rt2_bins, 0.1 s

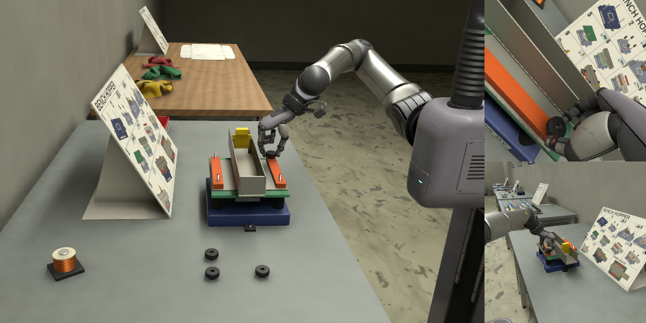R 418 -171 108, -2 0 -100, 100 -1 -2, 9, tips 13 24 104, 13 55 105, 5 36 57, -8 34 51. Base. Camera 612 885 522, -11 -92 -38, -99 10 4

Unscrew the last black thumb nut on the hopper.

0 128 128 128 128 128 168 255 128 124 130 127 132 130 128 128 127 128 128 128 128 128 128
